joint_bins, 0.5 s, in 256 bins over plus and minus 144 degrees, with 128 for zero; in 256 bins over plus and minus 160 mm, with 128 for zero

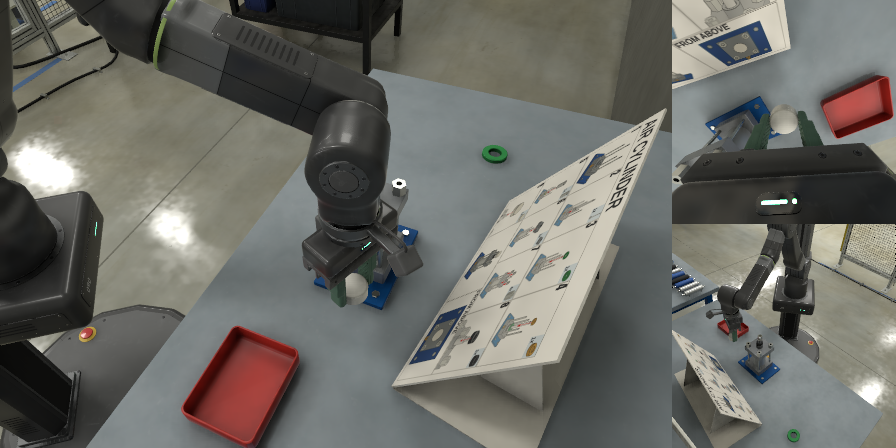R joints 21 47 69 0 65 39, 580 -272 130, 0 1 -100, -87 -50 0, 39. Torso joints 442. Base. Camera 501 -616 660, 12 64 -76, 97 -23 -4

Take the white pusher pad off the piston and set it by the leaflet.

134 134 129 128 121 142 65 128 128 128 128
